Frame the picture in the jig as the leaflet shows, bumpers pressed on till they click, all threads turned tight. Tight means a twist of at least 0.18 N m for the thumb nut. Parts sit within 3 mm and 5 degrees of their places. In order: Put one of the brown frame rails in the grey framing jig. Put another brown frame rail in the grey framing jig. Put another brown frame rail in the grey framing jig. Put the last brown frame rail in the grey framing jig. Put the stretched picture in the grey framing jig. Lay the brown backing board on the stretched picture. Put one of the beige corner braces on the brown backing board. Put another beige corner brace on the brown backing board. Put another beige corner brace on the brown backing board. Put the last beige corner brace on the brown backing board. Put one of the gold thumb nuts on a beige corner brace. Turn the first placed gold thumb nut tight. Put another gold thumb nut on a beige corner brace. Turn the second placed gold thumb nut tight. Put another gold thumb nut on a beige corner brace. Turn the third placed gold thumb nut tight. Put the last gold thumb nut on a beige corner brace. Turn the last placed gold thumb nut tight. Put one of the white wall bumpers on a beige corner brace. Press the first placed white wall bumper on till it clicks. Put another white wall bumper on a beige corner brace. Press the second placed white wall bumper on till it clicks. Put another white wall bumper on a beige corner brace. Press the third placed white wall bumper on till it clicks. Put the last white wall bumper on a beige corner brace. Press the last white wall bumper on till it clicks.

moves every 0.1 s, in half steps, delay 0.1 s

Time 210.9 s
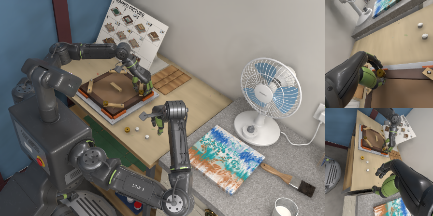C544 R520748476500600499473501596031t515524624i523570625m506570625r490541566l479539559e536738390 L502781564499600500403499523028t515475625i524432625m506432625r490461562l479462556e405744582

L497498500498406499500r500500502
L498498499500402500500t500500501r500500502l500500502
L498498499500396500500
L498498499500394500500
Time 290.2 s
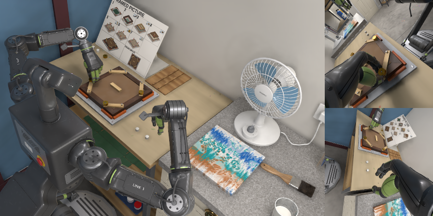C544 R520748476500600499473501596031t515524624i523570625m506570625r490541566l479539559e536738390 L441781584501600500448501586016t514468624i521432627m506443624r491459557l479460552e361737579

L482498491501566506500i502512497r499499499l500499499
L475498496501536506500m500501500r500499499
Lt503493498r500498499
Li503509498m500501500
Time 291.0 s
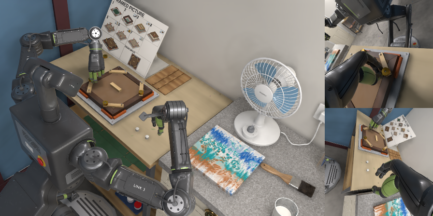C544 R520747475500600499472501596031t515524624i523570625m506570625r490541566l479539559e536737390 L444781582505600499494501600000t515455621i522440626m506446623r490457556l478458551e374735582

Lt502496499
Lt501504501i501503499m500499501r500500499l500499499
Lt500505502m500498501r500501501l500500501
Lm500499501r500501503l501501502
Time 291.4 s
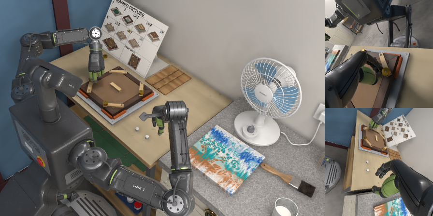C544 R520748475500600499473501596031t515524624i523570625m506570625r490541566l479539559e536737390 L444781582505600499494501600000t515457622i522440625m506445624r490457555l478458550e374735582

Lt501499500i501505499m500501500r500501504l501502503
Lt502493498i501508498m500504499r500500501l501501501
Lt502493497r500500499
Lt501494498m500503499r500499498l500499499
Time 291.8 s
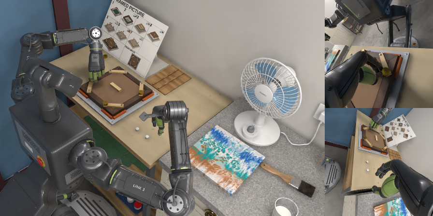C544 R520748475500600499473501596031t515524624i523570625m506570625r490541566l479539559e536737390 L444781582505600499494501600000t516455622i523441626m506446624r490458558l479459553e374735582

Lt500499500i500506498m500501500l500500499
L489496504t500505501i500501499m500498500r500501500
L495496503t501509502i500498500m500496500r500502503l501502503
L495496503t501523503i501486501m500484501r500502507l501502506
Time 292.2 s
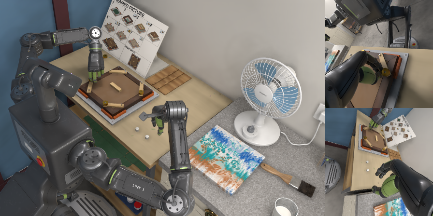C544 R520747475500600499473501596031t515524624i523570625m506570625r490541566l479539559e536737390 L443781582504600499495501600000t514454621i523443625m506445624r490458557l478459552e374735582

Lt501525503i501485500r500501507l500501504
Lt502525502i500489500l500500502
Lt501511501m500496500l500500502
Lt500501500r500500502
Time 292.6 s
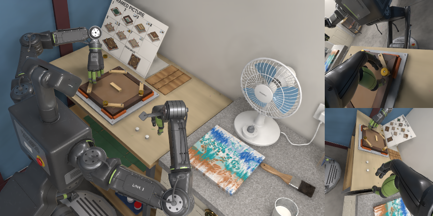C544 R520747476500600499473501596031t515524624i523570625m506570625r490541566l479539559e536737390 L442780582503600499494501600038t515481624i524429625m506429625r490460565l479461557e374735582

Lt500497500
L496496499500494500500t500496500l500500501
L492496501500486500500
L485498503502464501500
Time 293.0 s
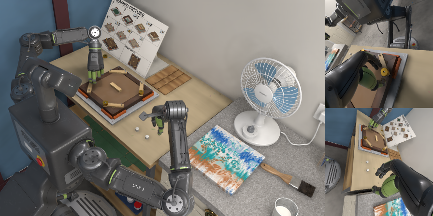C544 R520747476500600499473501596031t515524624i523570625m506570625r490541566l479539559e536737390 L442780583503600500490501599035t515478624i523428625m506429625r490460566l478461559e373735582

L480500502500440503500
L480500502499418504500e422506476
L482500504499404504500e409506466
L488500503498410503500
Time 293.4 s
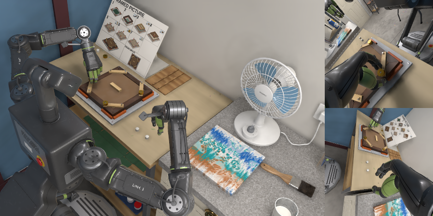C544 R520747476500600499473501596031t515524624i523570625m506570625r490541566l479539559e536738390 L438781584499600501437499578034t515478624i523428625m506429625r490460566l478461559e357737577

L496500499496426502500
L498500499499456502500
L500498500
hold
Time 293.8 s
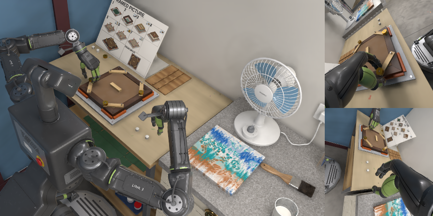C544 R520747475500600499473501596031t515524624i523570625m506570625r490541566l479539559e536737390 L437781584498600499414499551034t515478624i523428625m506428625r490460566l478461559e349738573

hold
hold
hold
L505498497500492497500t500497500i500501500m500501500
L511498493500484497500t501488497i500505499m500506498r500500498l501499499
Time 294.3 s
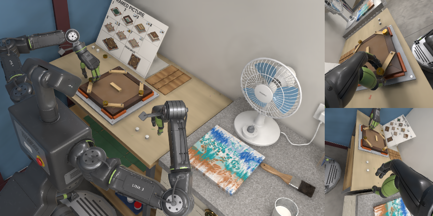C544 R520747476500600499473501596031t515524624i523570625m506570625r490541566l479539559e536737390 L438781583499600499413500550034t515477624i523429625m506429625r490460566l478461559e349738573

L508498493501482498500t500495500i500504500m500505500r500500499l500500501
L502498497500482500500t499498500i500504500m500504500l500500501
Lt499504501i500503501m500503501r500500501
L500498500500500500500i500504500m500504500
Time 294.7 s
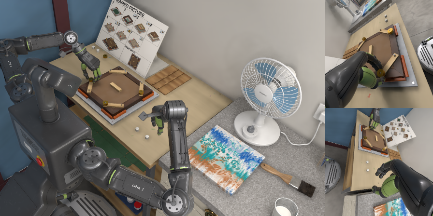C544 R520747476500600499473501596031t515524624i523570625m506570625r490541566l479539559e536737390 L439781583500600499408500540024t515472624i523433625m506434625r490460565l478461560e348739572

L500498500501514498500t500503500i500504500m500504500
L500498500500532500500i500505500m500505500
L500500500500552500500i500505500m500499500
L500500500500566500500t501492499i500503499m500503499r500500499l500500499e550488524
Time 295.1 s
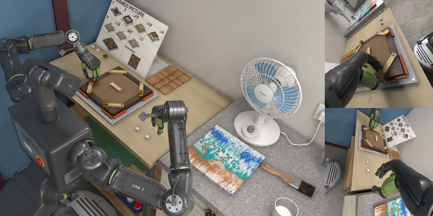C544 R520747475500600499473501596031t515524624i523570625m506570625r490541566l479539559e536737390 L439780583500600499416500554023t515476624i524437626m506438626r490460566l478461560e350739573

L498500499500574500500t502480495i499508497m500508496r500500497l501500498
L497498500500574500500t503469489i498514494m499514494l501500497
L498498499500574500500t502477492i498512496m499511495r500500497e567486522
L498498499502572501500t501481493i498511496r500500497l501500497
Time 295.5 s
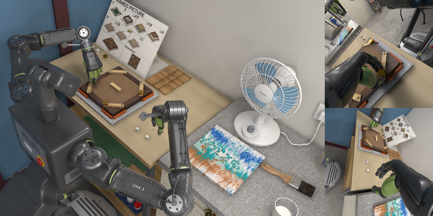C544 R520747476500600499473501596031t515524624i523570625m506570625r490541566l479539559e536737390 L439781583500600499456501590016t516469623i524438625m505439625r490460563l479461557e361737579

L498498499502560501500t500479492i497512495r500500497
L498498499500544500500t500476491i497514495m501512495r500500497l500500498
L498498499500522500500t499473489i497516494m501513494r500500497l500500498
Lt499472488m500514493l500500498
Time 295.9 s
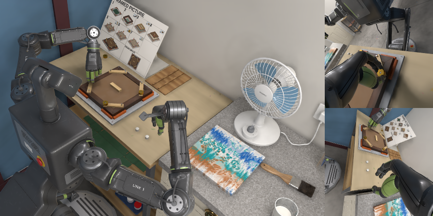C544 R520747476500600499473501596031t515524624i523570625m506570625r490541566l479539559e536738390 L439781583500600499494501600016t518469623i523438625m505440624r491460560l479461555e372735581

Lr499499498l500499498
L496498499500500500500t498472488
hold
L498496499500496500500t498484495i499509497m501508497
L498496499500484500500t500499500i500501500m500501500
